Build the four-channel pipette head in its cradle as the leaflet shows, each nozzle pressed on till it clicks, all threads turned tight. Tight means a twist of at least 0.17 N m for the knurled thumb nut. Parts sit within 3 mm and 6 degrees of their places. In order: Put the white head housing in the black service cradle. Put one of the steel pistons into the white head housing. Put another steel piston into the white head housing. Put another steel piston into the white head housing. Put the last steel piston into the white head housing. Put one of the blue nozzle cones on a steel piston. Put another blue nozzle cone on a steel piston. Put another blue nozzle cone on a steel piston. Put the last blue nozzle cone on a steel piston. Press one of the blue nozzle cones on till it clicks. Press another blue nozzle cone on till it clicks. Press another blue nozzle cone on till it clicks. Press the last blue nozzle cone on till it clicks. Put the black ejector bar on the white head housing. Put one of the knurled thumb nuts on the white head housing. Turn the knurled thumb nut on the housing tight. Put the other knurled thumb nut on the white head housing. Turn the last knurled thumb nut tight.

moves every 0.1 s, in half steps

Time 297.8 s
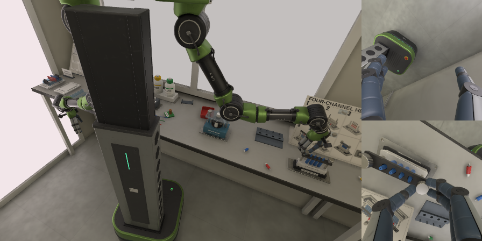C539 R665671413499600499402499482019t500481645i512517647m488517646e564622432 L330724509523597492470515594126t500575645i512426647m488426647e398637468

R497496500500378500500t500498500i500504500m500504500
R499498502502366501500
R498498499503364500500
R498498499503362500500i500502500
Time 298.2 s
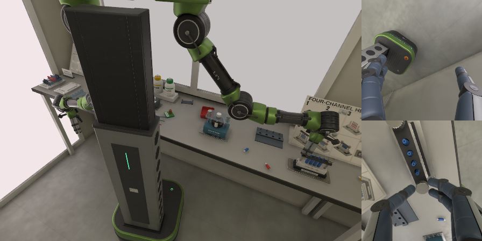C539 R664671413499600499444499417024t500479645i512520647m488520647e571615426 L330724509523597492470515594126t500575645i512426647m488426647e398637468

R498496499501362498500t500499500m500501500
R499496502501370498500
R498496503503410500500t500499500m500501500
R496496502502454501500
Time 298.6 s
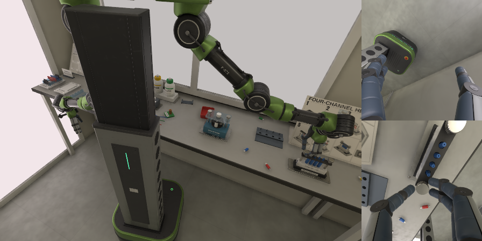C539 R664671413500600500510500400026t500478645i512521647m488521647e584602421 L331723509523597492470515594126t500575645i512426647m488426647e398637468

Rt500499500
hold
hold
hold
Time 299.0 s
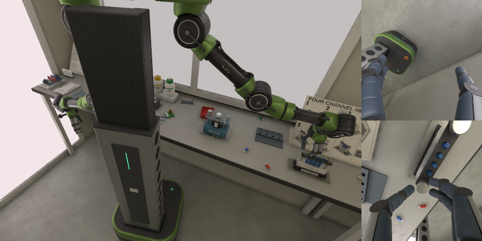C539 R664671413500600500512500401027t500477645i512521647m488521647e585600421 L330724509523597492470515594126t500575645i512426647m488426647e398637468

hold
R498500499
R498500499
R498500499
hold
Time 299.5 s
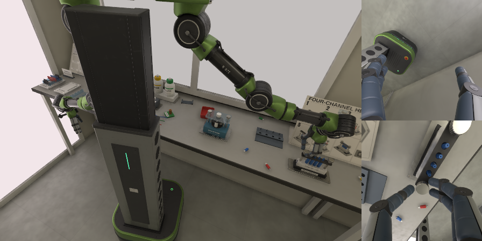C539 R664671413500600500512500401027t500477645i512521647m488521647e585600421 L331723509523597492470515594126t500575645i512426647m488426647e398637468

hold
hold
R498498499500502500500t500504500i500494500m500495500
R498498499500504500500
R497498500500506500500t500504500i500494500m500495500
